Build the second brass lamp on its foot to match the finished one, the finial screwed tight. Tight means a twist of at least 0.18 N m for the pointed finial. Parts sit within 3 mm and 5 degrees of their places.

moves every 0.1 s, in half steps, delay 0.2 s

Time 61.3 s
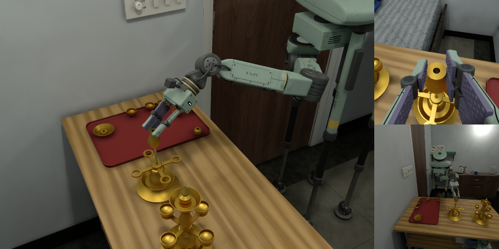C537 R472668467434555449439500579025e597661513

R502568501
R502546501
R502528501
R500516500500500500519
R500506500
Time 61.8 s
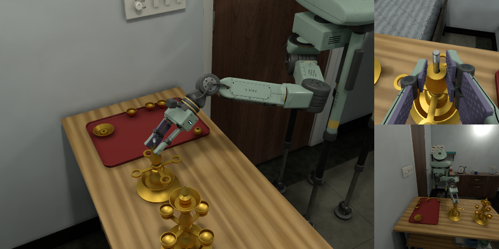C537 R472685467434555449439500579025e600669510

hold
hold
hold
hold
hold
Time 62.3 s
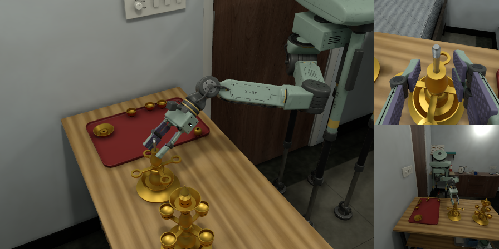C537 R472686467434555449439500579044e600670510

hold
R508488506
R517476515
R526474528
R531484542501500498500
R540498559
R548508581504500497503
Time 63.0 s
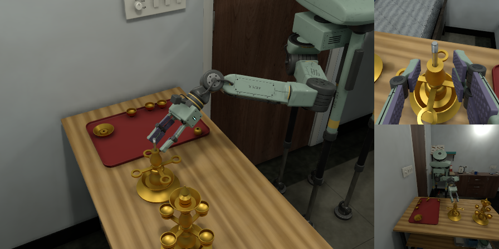C537 R476683471434555449439500579044e603668510

R554516590504500495503
R557520598505500494500e545484504
R553524597511500487500e533480505
R552528599515500483500e519476507
R552532599515498483500
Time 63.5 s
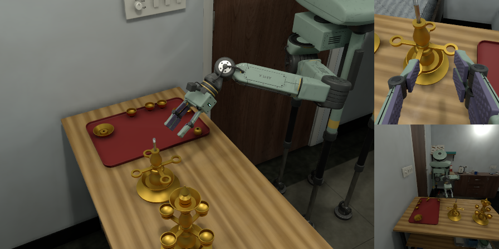C537 R489685492436558450438500579047e615666510

R551538598511498487500
R549540597507500490500
R551540598
R551538598504500495500
R548538594
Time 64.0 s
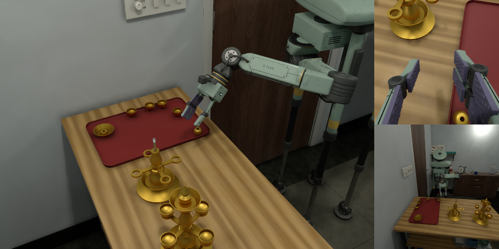C537 R503694517443569455438500579047e620662511

R545540591
R540538579
R528534558
R514526536
R504514515
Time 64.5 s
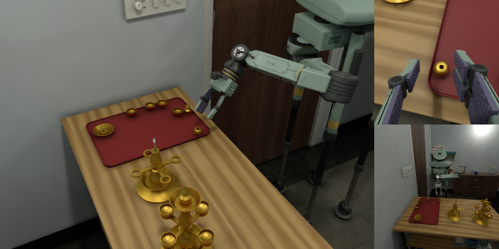C537 R514703539444570456438500579047e621661511

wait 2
R500500500
R498502499
R492512494
R484524488
R475540479
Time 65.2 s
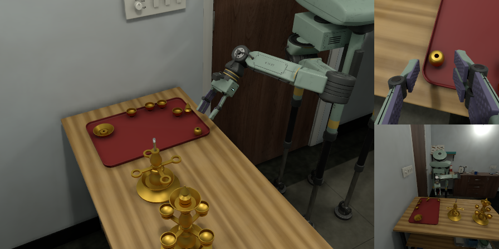C537 R515706542444571456438500578047e619662511

R468548474
R472548475
R476538480
R486524489
R490518489
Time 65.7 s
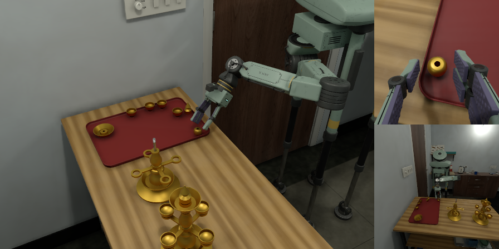C537 R509716537445571456438500578047e615667509

R495512493
R500504496
hold
R502500496499498497471
hold
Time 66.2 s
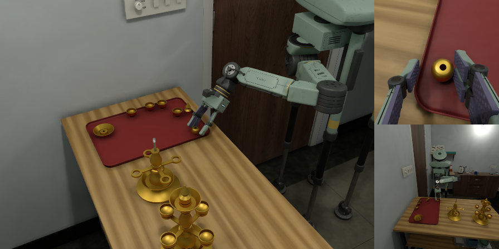C537 R506719536444570457438499579047e614670509

R501500498
R501500498500500500500e502492501
hold
hold
hold
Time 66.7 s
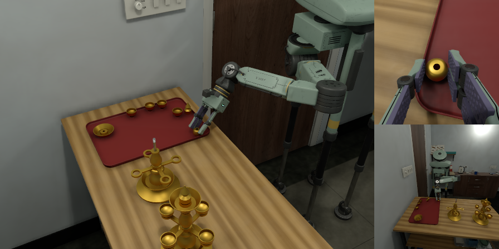C537 R506719535445571456438500578031e613669509

hold
hold
hold
R500484500
R498466499
R494442488
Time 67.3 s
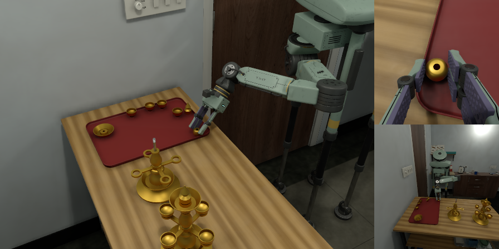C537 R507719535445571456438500578030e614669509

R491426473
R485412462499498502500
R483408456
R481402453500496500500
R480404450500496500500
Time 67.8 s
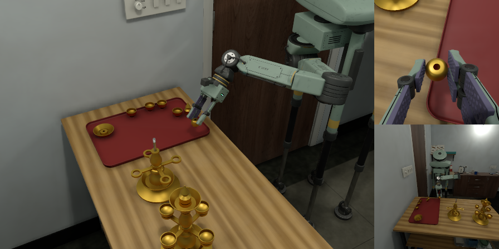C537 R504702529445571456437500578030e616662510

R473408445
R469418436499496502500
R463432429
R457442419
R454452411497498501500
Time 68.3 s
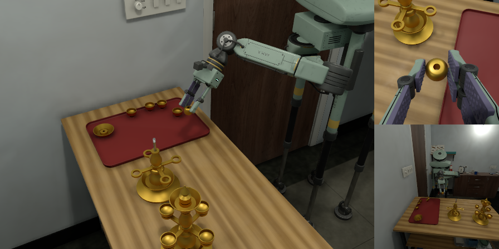C537 R498679515447571455435500576030e614654513

R453462409497496501500
R453470409
R451474408499498502500
R450476405
R450480405497498501500
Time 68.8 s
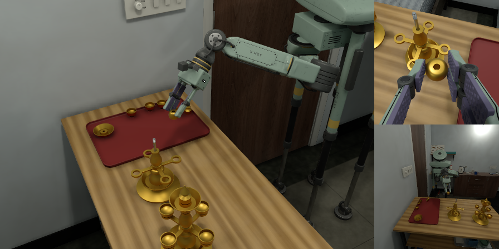C537 R485669492448572454433500575030e605653514

R454484411
R458490422497498501500
R471498441
R480504464
R491504482
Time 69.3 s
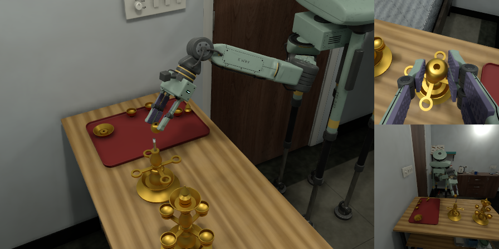C537 R473665470448572453433500574030e589654517

hold
hold
hold
R503504504
R506508505
R506508505
